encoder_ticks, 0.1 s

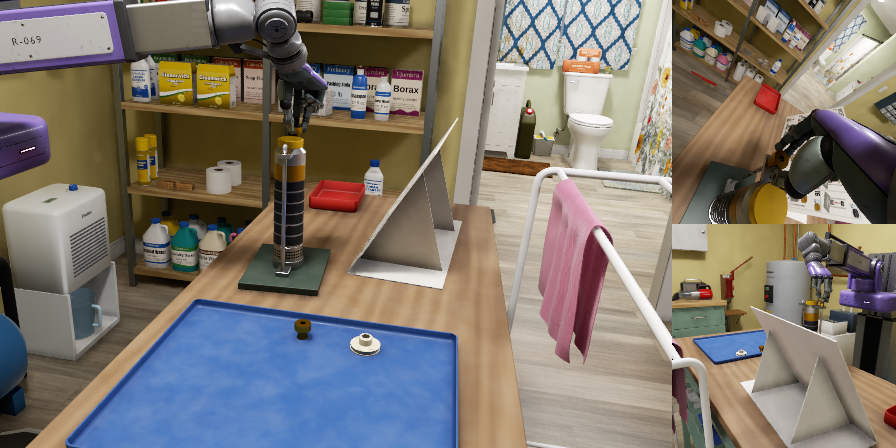R joints -15 98 106 33 -80 -63, 620 267 285, 0 0 -100, 22 98 0, 22, tips 14 28 122, 24 65 123, 6 65 123, -8 29 64, -17 31 56. Torso joints 705. Base. Camera 908 -838 503, -17 92 -34, 98 19 5
1873,3162,106,2420,1134,1336,22,14,28,122,24,65,123,6,65,123,-8,29,64,-17,31,56,705,0,0,2048

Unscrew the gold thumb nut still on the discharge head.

1841,3169,66,2289,1275,1635,23,15,27,122,24,65,122,6,66,123,-8,29,64,-17,31,57,705,0,0,2048
